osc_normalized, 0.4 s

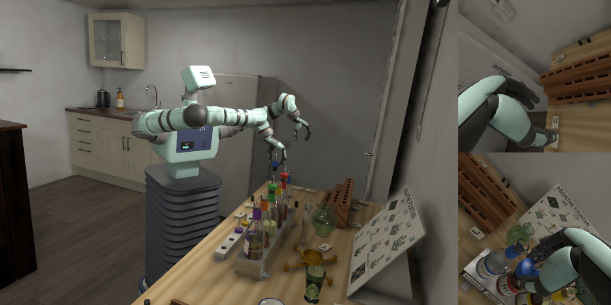R 434 213 1097, -1 0 -100, 87 50 -1, 24, tips 12 20 104, 18 57 106, 3 58 105. L 328 478 1161, 0 0 -100, -37 -93 0, 44, tips 13 -11 105, 18 -68 105, 3 -68 106. Base. Camera 1314 -672 1448, -78 57 -25, 57 82 6

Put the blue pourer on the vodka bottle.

[0.201, 0.241, 0.055, -0.004, -0.005, -0.001, 0.76, 0.000, 0.000, 0.000, 0.000, 0.000, 0.000, 0.000, 0.000, 0.000, 0.000, 0.002, -0.001, 0.000, 0.000, 0.000, -0.11, 0.000, 0.000, 0.000, 0.000, 0.000, 0.000, 0.000, 0.000, 0.000, 0.000, 0.000, 0.000]
